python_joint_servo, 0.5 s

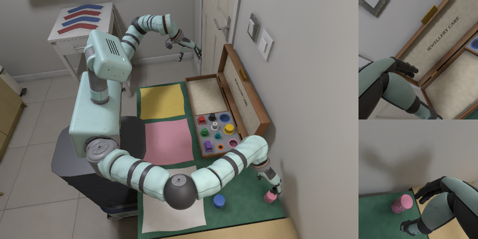R joints 111 65 -98 76 -137 92 -114, 685 -353 103, 0 1 -100, 59 -81 -1, 47, tips 13 10 105, 18 69 106, 3 69 105. L joints 93 88 -38 123 122 -113 96, 494 248 263, 0 0 -100, -100 0 0, 81, tips 13 10 103, 18 -89 104, 3 -90 105. Torso joints 128. Base. Camera 374 -582 883, 3 60 -80, 99 -13 -7
right.servo_j([1.933, 1.137, -1.705, 1.332, -2.385, 1.611, -1.991])
right.gripper.move(0.047)
right.move_thumb(0.013, 0.010, 0.105)
right.move_index(0.018, 0.069, 0.106)
right.move_middle(0.003, 0.069, 0.105)
left.servo_j([1.620, 1.531, -0.669, 2.155, 2.128, -1.966, 1.679])
left.gripper.move(0.081)
left.move_thumb(0.013, 0.010, 0.103)
left.move_index(0.018, -0.089, 0.104)
left.move_middle(0.003, -0.090, 0.105)
torso.move(0.128)
base.move(0.000, 0.000, 0.000)

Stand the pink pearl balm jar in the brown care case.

right.servo_j([1.825, 1.026, -1.700, 1.085, -2.370, 1.527, -1.963])
left.servo_j([1.620, 1.533, -0.668, 2.156, 2.129, -1.966, 1.680])
